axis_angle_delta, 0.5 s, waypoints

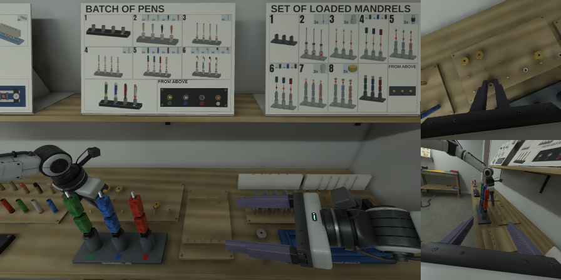R 422 -35 1000, 23 91 -34, 97 -24 0, 100. L 549 385 854, 27 -6 -96, -20 -98 0, 19. Base. Head 4 31. Camera 160 6 1367, 85 6 -52, 7 -100 0

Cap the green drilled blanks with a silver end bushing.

right position: 0.0 0.0 0.0
left position: -0.2 0.0 1.9; rotation: 0.17 -0.99 0.01 0.1; gripper: 0.0
base: -0.1 0.0 0.0
